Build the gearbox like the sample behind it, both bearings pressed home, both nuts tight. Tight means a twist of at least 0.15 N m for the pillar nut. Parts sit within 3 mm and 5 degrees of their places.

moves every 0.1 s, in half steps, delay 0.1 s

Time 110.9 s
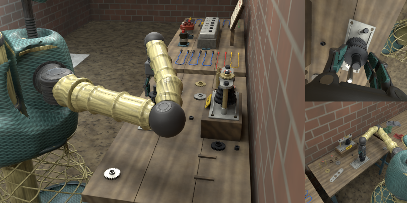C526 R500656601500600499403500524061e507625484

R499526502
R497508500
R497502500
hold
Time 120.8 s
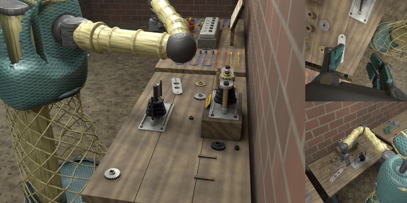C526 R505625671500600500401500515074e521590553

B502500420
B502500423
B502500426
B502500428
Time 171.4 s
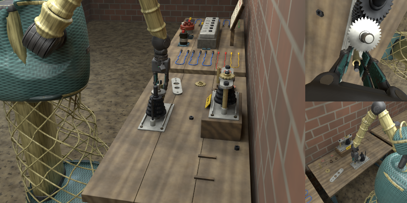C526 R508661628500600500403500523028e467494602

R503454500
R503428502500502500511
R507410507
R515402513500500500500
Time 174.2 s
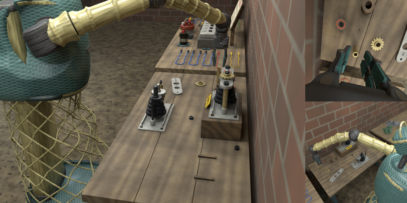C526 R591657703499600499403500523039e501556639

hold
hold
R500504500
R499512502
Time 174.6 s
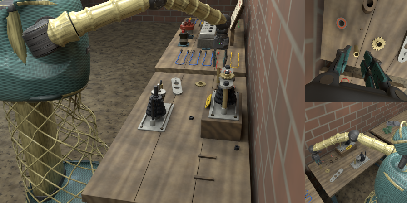C526 R592658704500600500403500523039e501556639

R499526502e507520493
R499534502e512530486
R500538497e510528490
R498536499e507524497
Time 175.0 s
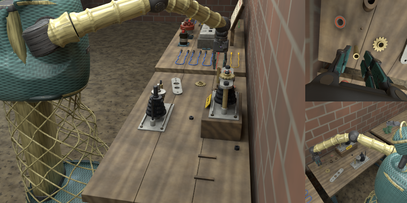C526 R592663704500600500403500523039e502560638

R499528502
R500516503
R500508500
hold
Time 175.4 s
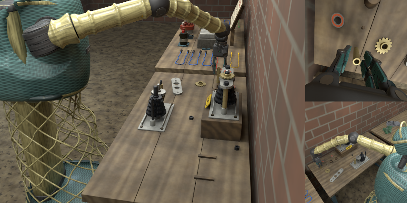C526 R592669704500600500403500523039e503565638

hold
R500498500500500500461
hold
hold
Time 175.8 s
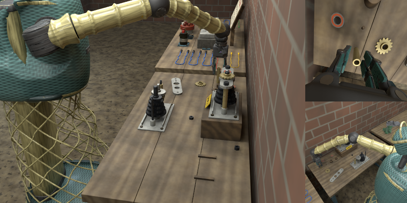C526 R592670704500600500403500523039e503565638

hold
hold
hold
R499498502
R499488502
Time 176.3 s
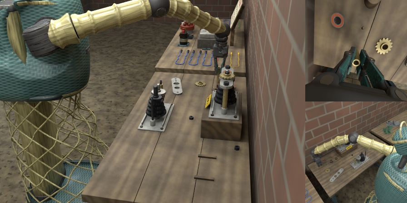C526 R592670704500600500403500523014e503565637

R498474499
R495456494
R487442484
R469444461
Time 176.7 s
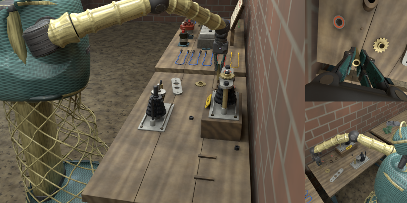C526 R591663703501600500403501523014e502561637

R452452439
R442460427
R438464422e476412424
R436466421e474420423
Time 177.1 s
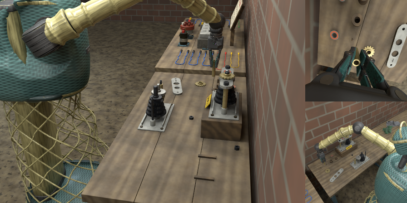C526 R580654689501600500403501524014e498541625

R437466419
R437468419
R436468421
R435468419
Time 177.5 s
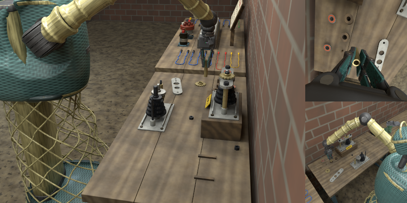C526 R568648674501600500403501524014e491524609

R436470418499498502500
R436470418
R437470419
R437470419
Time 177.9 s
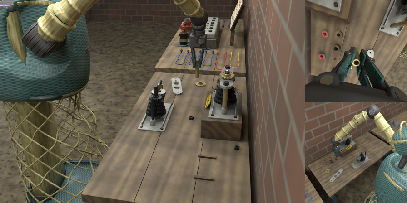C526 R554641656501600500403501523014e481510595

R437470419e448456429
R437470416e444460426
R437470416e439460430
R437468419e437462433
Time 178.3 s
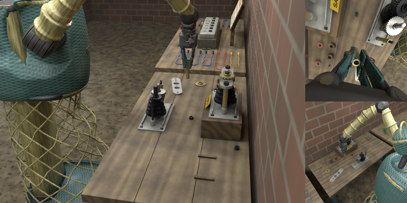C526 R539634636500600500403500523014e469499580

R437468419e434466434
R437470419e431470431
R439472417
R437470419
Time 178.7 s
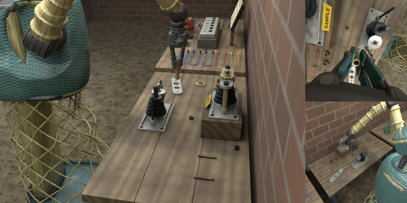C526 R525627618500600500403500523014e454491565

R437470419
R436472418
R437478416
R437488416
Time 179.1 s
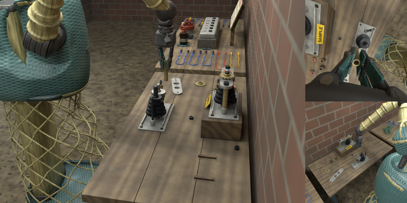C526 R511621600500600500403500523014e437487550

R439502420e429502438
R451524438
R465540456
R483540476
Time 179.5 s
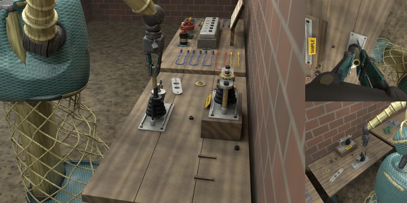C526 R498624584500600500403500523014e422487538

R495528494
R498514499
hold
R499498502501500498500
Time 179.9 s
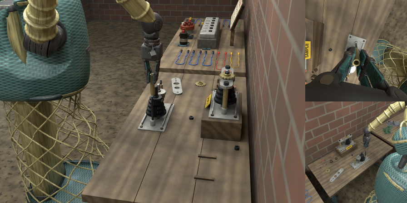C526 R497629582499600500403500523014e424488537

hold
hold
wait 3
R502500501
hold
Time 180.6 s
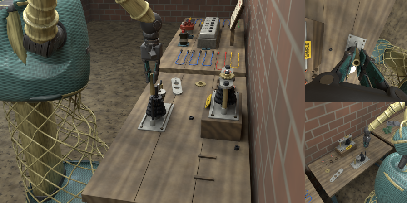C526 R497629582500600500403500523014e424488537

R500498503
hold
hold
R499500502
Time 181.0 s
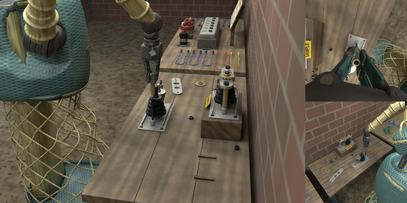C526 R497629582500600500403500523014e424488537

R497502500
R497504500
R496504502
R496506502
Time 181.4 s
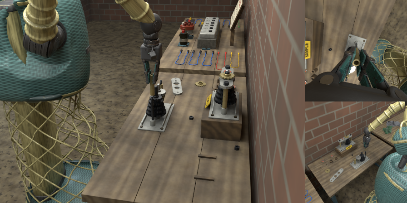C526 R497630582500600500403500523014e424488537

R497508500
R500508500
R500506500
R500506500
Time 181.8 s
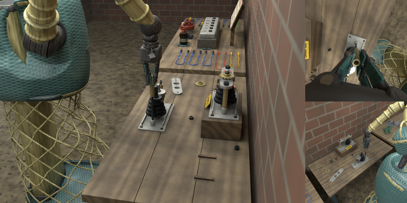C526 R496632582500600500403500523014e426488538

R500508500
R500508500
R502508501
R502506501
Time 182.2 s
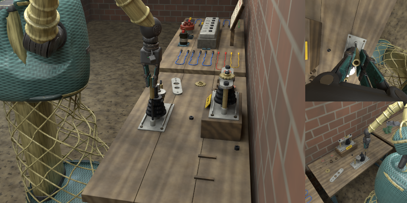C526 R496634582500600500403500523014e427489538

R502506501
R502508501
R502508501
R502508501
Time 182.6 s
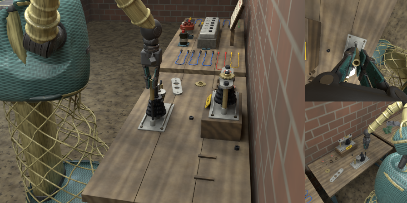C526 R497636582500600500403500523014e429489539

R501506498
R501504498
hold
R502500501
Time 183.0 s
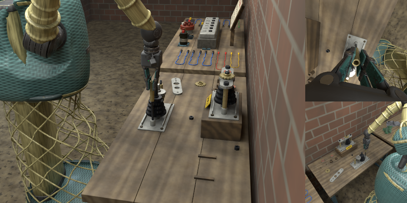C526 R497637582500600500403499523014e430490539

hold
hold
R502506501
R500516500
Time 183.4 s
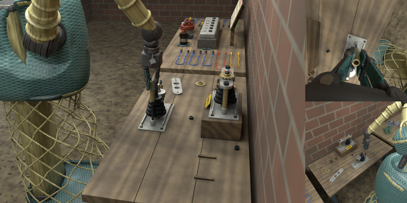C526 R497638582500600500403500523014e431490539

R500532500
R502548501e544514514
R502562501e557520520
R503568500e562522527
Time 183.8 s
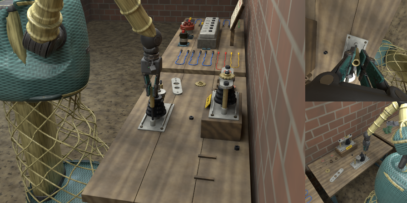C526 R497644582500600500403500523014e437491542

R503562500e559524527
R503552500e551520524
R503538500e538516519
R503522500e521510512
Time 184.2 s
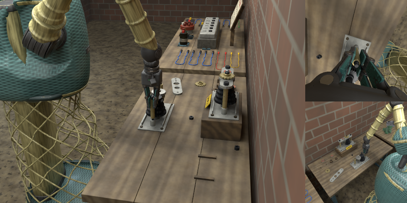C526 R497659582500600500403500523014e450496548

Re508506503
R503502500
hold
hold
R502500501
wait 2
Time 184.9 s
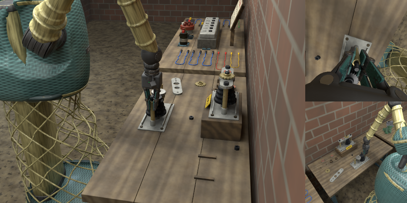C526 R497661582500600500403500523014e453497549

hold
R500498500
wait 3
R502500501500500500514
hold
hold
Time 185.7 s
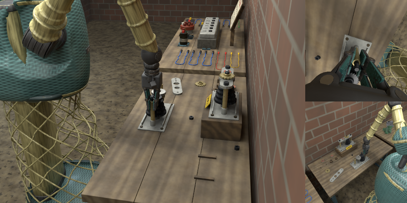C526 R497661582500600500403500523015e453497549

hold
R497496500
R500488500
R500482500
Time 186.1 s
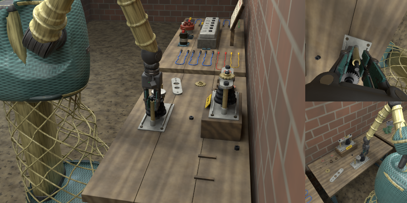C526 R497661582500600500403500523028e452497549

R500486500500502500500e484506471
Re486520451
Re489530443
Re488532440
